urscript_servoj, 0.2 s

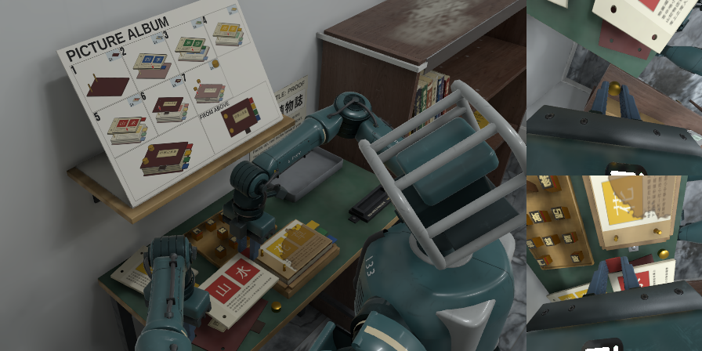R joints 109 16 -100 97 -75 84 -5, 427 -13 86, 4 -1 -100, -99 11 -4, 24. L joints 133 54 -126 115 112 -82 149, 398 252 106, -1 1 -100, -99 -14 1, 21. Torso joints 255. Base. Camera -75 708 970, 43 -67 -61, -84 -54 0
servoj([1.8966, 0.2875, -1.7499, 1.6960, -1.3149, 1.4589, -0.0914]) # right
rq_move(199) # right
servoj([2.3216, 0.9463, -2.2045, 2.0101, 1.9574, -1.4242, 2.6045]) # left
rq_move(207) # left
set_torso([0.255])
set_base([0.000, 0.000, 0.0000])

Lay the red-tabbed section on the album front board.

servoj([1.8208, 0.2052, -1.7643, 1.5867, -1.3534, 1.4299, -0.2443]) # right
rq_move(255) # right
rq_move(255) # left
set_base([0.000, 0.000, 0.0001])
